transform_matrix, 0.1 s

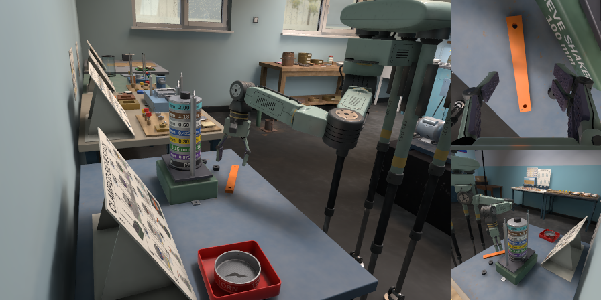R 685 -70 83, 14 7 -99, 81 -58 7, 81. Base. Camera 1114 874 525, -36 -86 -37, -93 37 5
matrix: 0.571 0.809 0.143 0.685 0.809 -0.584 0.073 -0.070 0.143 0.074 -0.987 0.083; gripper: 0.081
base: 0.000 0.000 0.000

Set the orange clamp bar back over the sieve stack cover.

matrix: 0.514 0.857 0.047 0.679 0.857 -0.515 0.021 -0.070 0.042 0.029 -0.999 0.069; gripper: 0.047
